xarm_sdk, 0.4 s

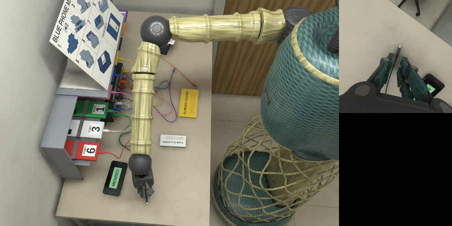R 681 197 46, -1 10 -99, 100 10 0, 20. Base. Camera 617 656 1396, -4 -52 -85, -100 8 0
arm.set_servo_cartesian([681.4, 196.6, 46.1, -180.0, -5.9, 95.5])
arm.set_gripper_position(149)
base.move(0.0, 0.0, 0.0)

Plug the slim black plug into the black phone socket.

arm.set_servo_cartesian([681.0, 197.8, 37.1, -180.0, -6.4, 95.5])
